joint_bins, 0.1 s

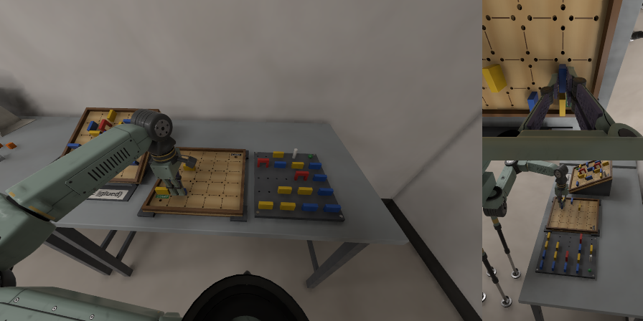R joints -93 100 79 115 75 95 66, 586 237 44, 0 -1 -100, -100 0 0, 12. Torso joints 579. Base. Camera 239 5 495, 74 4 -67, 6 -100 0

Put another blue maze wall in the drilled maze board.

128 128 128 128 128 128 128 47 128 128 128 128
